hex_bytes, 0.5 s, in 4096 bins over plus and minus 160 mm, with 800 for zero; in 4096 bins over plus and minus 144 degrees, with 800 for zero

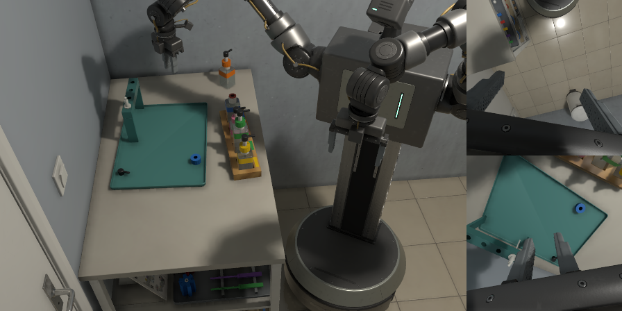R -248 953 1391, 0 100 0, 70 0 -71, 29. L 277 878 873, 0 100 0, 90 0 -44, 110. Base. Camera 1289, -3 71 71, 100 4 0

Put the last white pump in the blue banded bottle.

41A396AB17FB7FD79DBCA800800800800800800000800800800
